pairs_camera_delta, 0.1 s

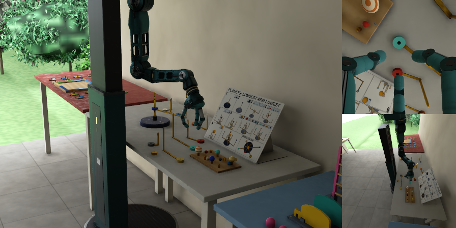R 111 53 2117, -2 96 28, -63 -23 74, 47, tips 0 -32 153, 28 16 152, -27 16 152. Base. Camera 769, 0 -96 -28

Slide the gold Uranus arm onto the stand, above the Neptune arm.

position x=+0 y=+45 z=+11 rotation rx=-0.5 ry=+2.5 rz=+0.2 grip=+1 thumb thumb_x=+0 thumb_y=+0 thumb_z=+0 index index_x=+0 index_y=+0 index_z=+0 middle middle_x=-1 middle_y=+0 middle_z=+0 | base forward=+0 left=+0 turn_left=+0.0
